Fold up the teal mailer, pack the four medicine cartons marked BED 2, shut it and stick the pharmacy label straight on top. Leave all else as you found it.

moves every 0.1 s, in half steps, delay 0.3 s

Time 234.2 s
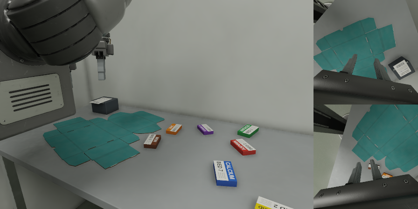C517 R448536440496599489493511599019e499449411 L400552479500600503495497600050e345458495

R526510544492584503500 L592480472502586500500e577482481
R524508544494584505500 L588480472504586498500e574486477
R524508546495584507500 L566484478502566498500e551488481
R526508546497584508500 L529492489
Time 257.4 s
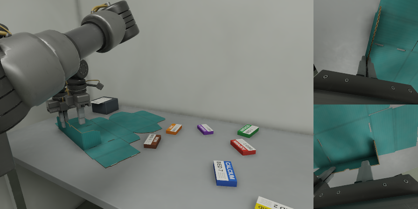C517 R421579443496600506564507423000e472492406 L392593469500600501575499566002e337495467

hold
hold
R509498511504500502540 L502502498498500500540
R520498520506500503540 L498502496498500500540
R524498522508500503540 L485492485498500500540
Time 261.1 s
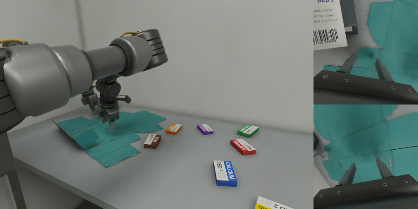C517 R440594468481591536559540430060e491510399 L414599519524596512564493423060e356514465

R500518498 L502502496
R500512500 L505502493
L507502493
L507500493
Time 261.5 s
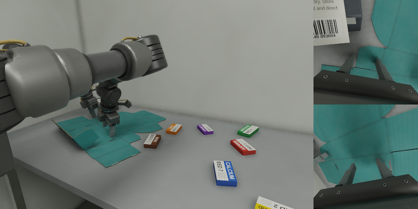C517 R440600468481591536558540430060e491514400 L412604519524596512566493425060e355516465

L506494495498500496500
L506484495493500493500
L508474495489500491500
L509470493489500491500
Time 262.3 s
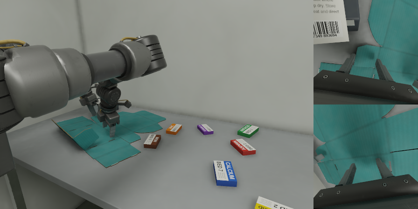C517 R440600468481591536559540429060e491514400 L413599517528596507566486426060e353514466

L486506519500500500500
L478536526502500502500
L486556517504500504500
L499556506504500504500
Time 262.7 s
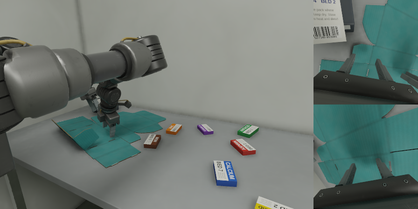C517 R440600468481591537558540430060e491514400 L415591516531595503565481426060e352510466

L514528495500500500500
L523498486496500496500
L526472480496500496500
L528458473
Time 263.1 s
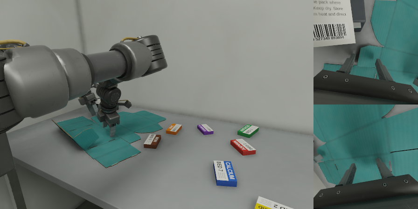C517 R440600468481591537558540430060e491514400 L412601519529595506565484426060e353516466

L537458461500500500500
R498512502 L544468450
L545478444498502500500
L541486446
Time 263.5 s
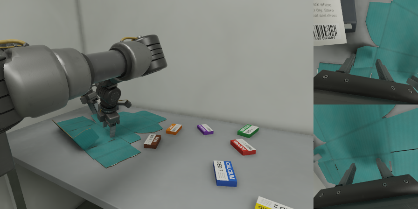C517 R440600468482591536559540429060e491514400 L416596516531595505565483426061e354513466

L538502450494500497500
L536518457491500493500
L529532467489500491500
L520540480489500491500
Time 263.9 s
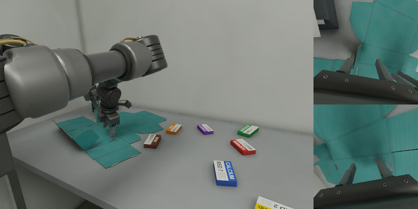C517 R440600468481591536559540429060e491514400 L425590505530595505565484426060e355507465

L511540491489500491500
L501534494491500495500
L479514488490502501500
L460492478488504505500
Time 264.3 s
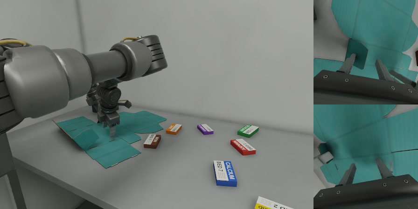C517 R440600468481591536559540429060e491514400 L431595497535594499564475427060e355512465

L449484472487504507500
R498506504 L453486472485504507500
R499486506502498500500e498484500 L480498476480506504500
R505466508500494498500 L506510481478506498500
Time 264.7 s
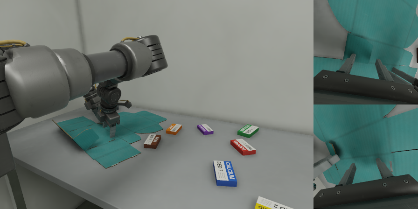C517 R440600468481591536558540429060e491514400 L427598494536593492563469428060e351514467

R535470491493496491500 L511522491484504497500
R568490470484498483500 L506528495
R584508456480500480500 L502518498500500500500
R590514456480502476500
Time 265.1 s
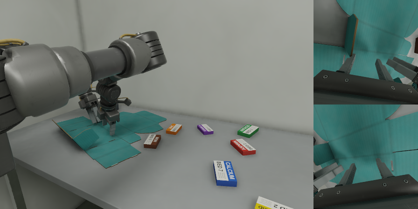C517 R440597469482592535560539430060e490511400 L422597489533592478561461431060e349514467

R590518456480502476500e500478496
R583516460480500478500e498482498
R552510475489500485500
hold
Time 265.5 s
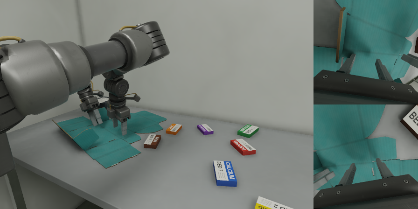C517 R457597461495597523565521427060e492506398 L423600488533591476560460431060e351516467

hold
hold
hold
hold
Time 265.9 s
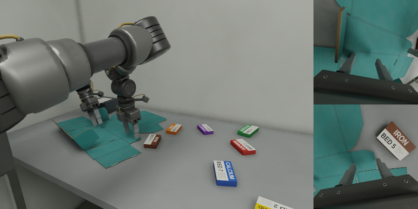C517 R468599455506599515566507425060e493504398 L423600488533591476560460431059e351516467

hold
R500502502
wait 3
R502520496498502500500
R503536494
R500530498
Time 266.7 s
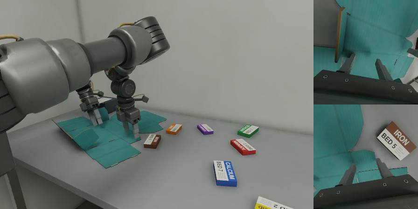C517 R468599455506599515566507425060e492504398 L423600488533591476560460431059e351516467

R496512504
R493506509
R491504511
R493498511505500506500
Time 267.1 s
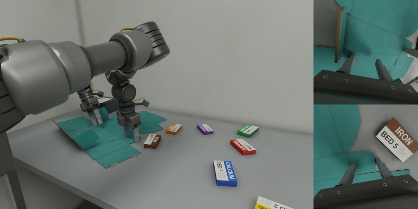C517 R469604454506599514565506425060e492507399 L423600488533591476560460431059e351516467

R495488509509500507500
R495478509511500509500
R491468509511500511500
R487460513511500509500
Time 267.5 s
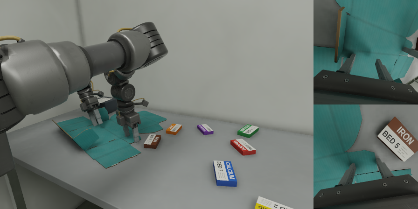C517 R468603455506599514565506424061e491507399 L423600488533591476561460431060e351516467

R485456515509500509500
R491458511
R500468500
R513504485500500500500
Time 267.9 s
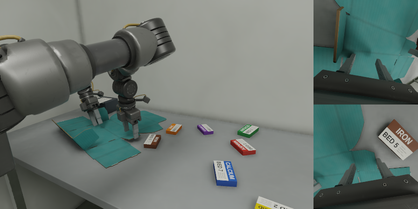C517 R467597456501598520565515425061e496504395 L422600489533591476561460431060e351516467

R520538476498500498500
R516556482496500496500e502526504
R506556497496500496500e489528515
R491528513500500500500e491518511
